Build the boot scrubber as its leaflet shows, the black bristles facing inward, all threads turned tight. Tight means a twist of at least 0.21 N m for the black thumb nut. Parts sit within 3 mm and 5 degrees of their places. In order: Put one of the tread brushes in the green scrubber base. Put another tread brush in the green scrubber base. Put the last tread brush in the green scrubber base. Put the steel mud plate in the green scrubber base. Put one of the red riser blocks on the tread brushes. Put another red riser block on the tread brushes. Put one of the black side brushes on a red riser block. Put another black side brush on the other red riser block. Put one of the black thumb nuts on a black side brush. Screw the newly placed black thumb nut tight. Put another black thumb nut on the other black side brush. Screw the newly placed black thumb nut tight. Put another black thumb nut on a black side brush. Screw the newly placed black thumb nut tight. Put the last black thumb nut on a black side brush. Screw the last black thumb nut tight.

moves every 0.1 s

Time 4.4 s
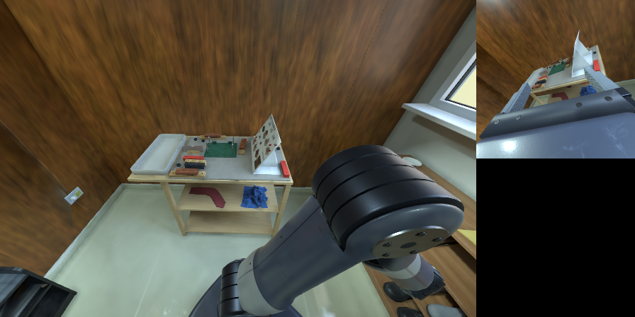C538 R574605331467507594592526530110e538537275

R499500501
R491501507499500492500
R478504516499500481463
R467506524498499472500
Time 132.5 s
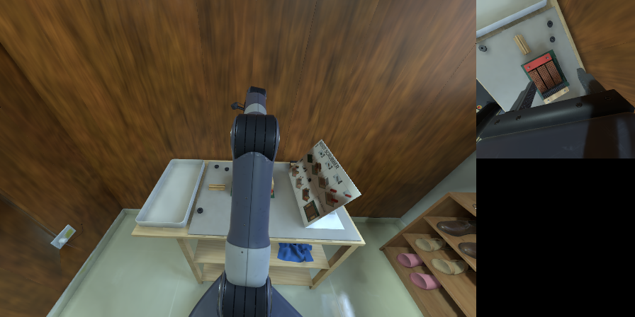C538 R512605426486594532523472593084e511544322

B496496500
B491492500
B485488500
B480483500
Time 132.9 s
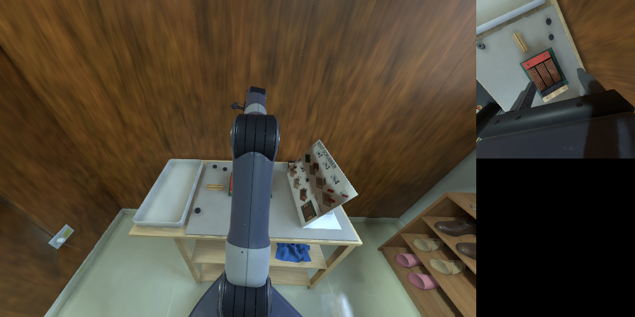C538 R512605425486594532523472593084e511544322

B476479500
B472476500
B467472500
B463468499
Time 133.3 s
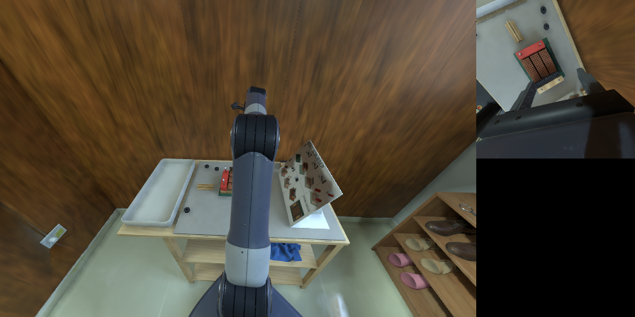C538 R512605425486594532523472593084e511544322

B460465499
B456462500
B454461500
B451459500
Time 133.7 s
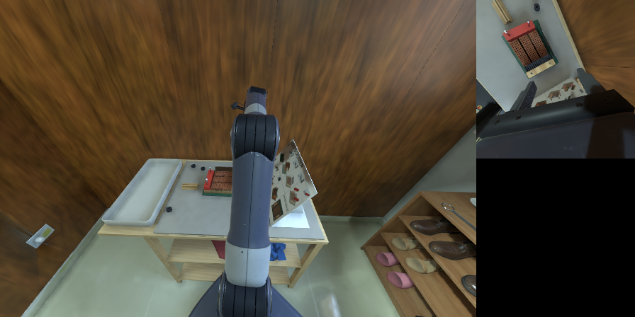C538 R512605425486594532523472593084e511544322

B449456499
B446454499
B446453500
B445453500
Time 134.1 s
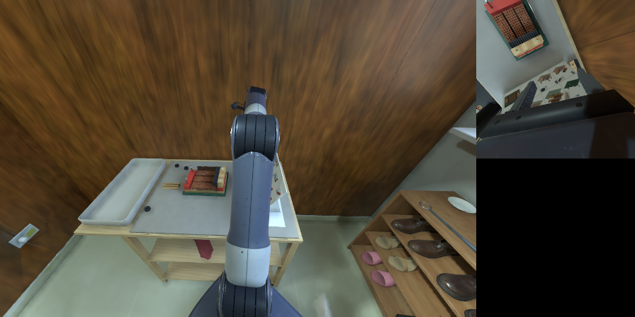C538 R512605425486594532523472593084e515544321

B445452499
B444452499
B445453500
B446454500
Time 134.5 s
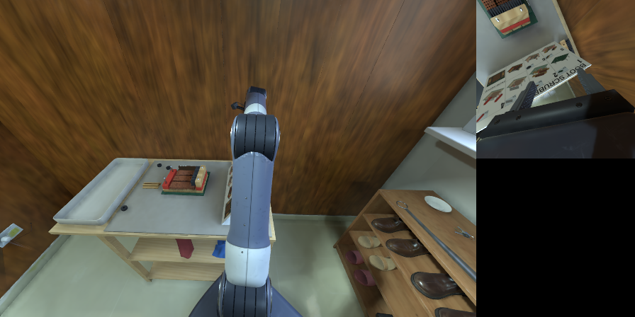C538 R512605425486594532523472593084e511544322

B448455500
B450457500
B452459499
B455462499
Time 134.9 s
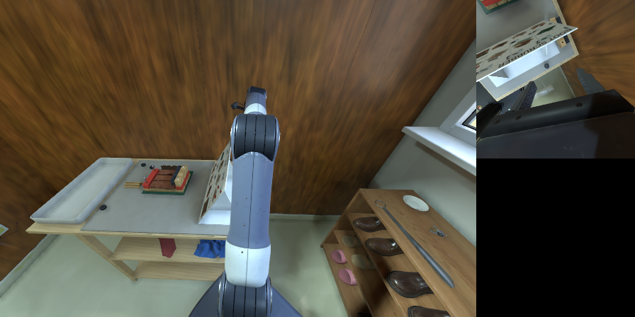C538 R512605425486594532523472593084e514544321

B459464500
B461466500
B466471500
B469474500
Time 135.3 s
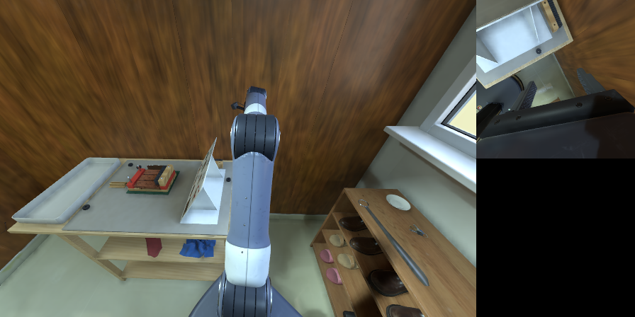C538 R512605425485594532523472593084e513544321

B473477500
B478481500
B483486500
B488490500
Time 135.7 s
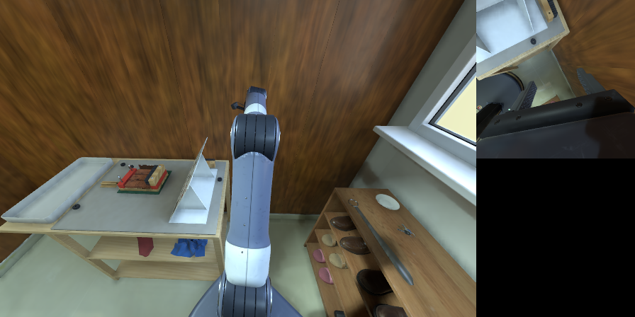C538 R512605425485594532523472593084e510544322

B493494499
B498496500
B502489500
R499500500 B505476500
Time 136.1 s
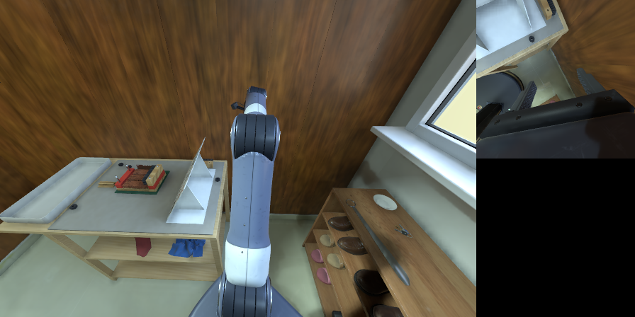C538 R512604426486594532523471593084e511544322

B508462500
B510452500
B511445500
B510444500
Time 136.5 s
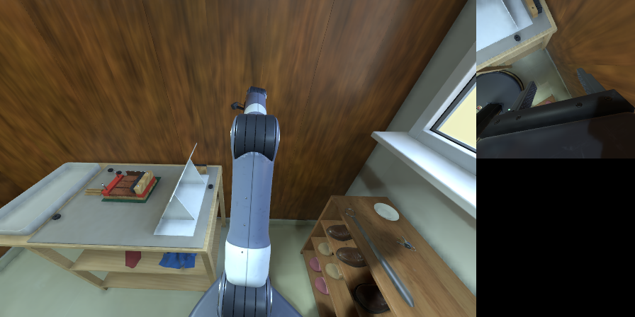C538 R512605426486594532523472593084e511544322

B510448500
B509456501
B506469501
B503482500
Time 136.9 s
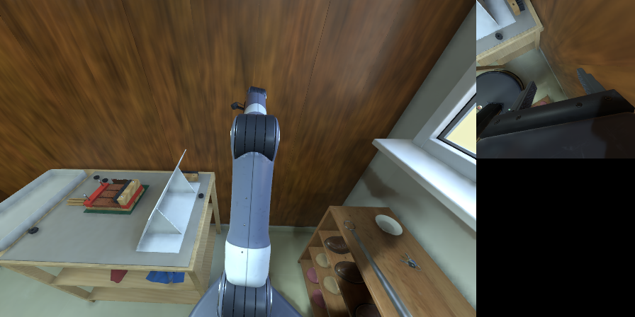C538 R512605425486594532523472593084e510544321

hold
hold
hold
hold
